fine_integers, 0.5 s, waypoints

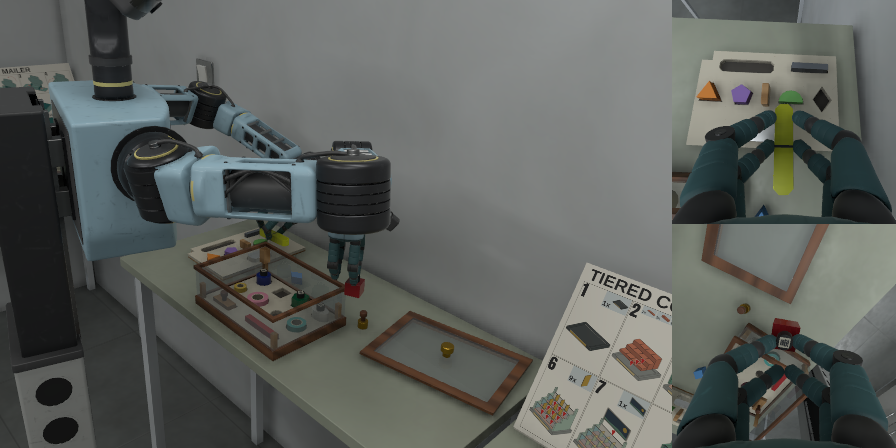R 404 -184 171, 0 0 -100, -63 -77 0, 14, tips 18 -15 131, 19 16 131, -19 8 129, -19 -8 129. L 434 238 85, -15 52 -84, 96 29 1, 15, tips 19 16 131, 19 -16 131, -19 -17 131, -19 17 131. Base. Camera -111 -1037 704, 46 80 -40, 88 -48 4
40438,-18448,17107,29555,-10544,59,1419,1839,-1456,13087,1857,1582,13114,-1857,809,12866,-1857,-782,12886,43383,23800,8545,-15784,-21293,-4668,1542,1858,1607,13095,1857,-1555,13090,-1857,-1729,13120,-1857,1718,13131,0,0,0

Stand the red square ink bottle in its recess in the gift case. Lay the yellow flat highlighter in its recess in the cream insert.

38092,-6844,17107,31371,187,-16,38,1847,-942,12897,1857,700,12823,-1857,733,12840,-1857,-759,12886,38062,28363,8829,-7326,-24809,-2169,1519,1858,1560,13111,1857,-1643,13122,-1857,-1029,12920,-1857,1017,12931,-3,-4,-2
